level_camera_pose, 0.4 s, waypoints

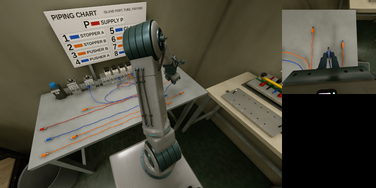R 241 546 589, 36 91 21, 52 -1 -86, 13. Base. Head -24 49. Camera 638, 0 76 65, 100 0 0
R560637397536591521552499414013 B500500500 E500500

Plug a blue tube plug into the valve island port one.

R526636394523591535584500446000
